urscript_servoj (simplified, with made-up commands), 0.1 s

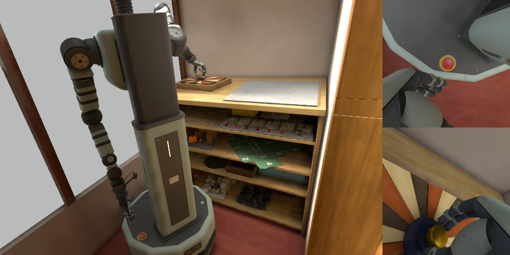R joints 129 11 -33 104 19 -17 71, 383 -548 880, 0 -1 -100, -27 -96 1, 35, tips 12 15 105, 20 63 106, 5 64 106, -8 34 55. L joints 25 3 6 56 4 1 -6, -78 202 418, -92 0 -39, -39 -1 92, 81, tips 13 10 103, 18 -89 104, 3 -90 105, -11 -90 102. Torso joints 690. Base. Camera -874 279 1144, 80 -45 -40, -53 -84 -10
right: servoj([2.2466, 0.1911, -0.5710, 1.8141, 0.3275, -0.2929, 1.2363])
right: rq_move(144)
right: set_thumb([0.012, 0.015, 0.105])
right: set_index([0.020, 0.063, 0.106])
right: set_middle([0.005, 0.064, 0.106])
right: set_ring([-0.008, 0.034, 0.055])
left: servoj([0.4429, 0.0503, 0.1087, 0.9840, 0.0650, 0.0155, -0.0970])
left: rq_move(0)
left: set_thumb([0.013, 0.010, 0.103])
left: set_index([0.018, -0.089, 0.104])
left: set_middle([0.003, -0.090, 0.105])
left: set_ring([-0.011, -0.090, 0.102])
set_torso([0.690])
set_base([0.000, 0.000, 0.0000])

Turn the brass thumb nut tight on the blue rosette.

right: servoj([2.3271, 0.2265, -0.6729, 1.9770, 0.1157, 0.1014, 0.7843])
right: rq_move(142)
right: set_thumb([0.012, 0.016, 0.105])
right: set_index([0.020, 0.064, 0.106])
set_base([0.000, 0.000, 0.0003])
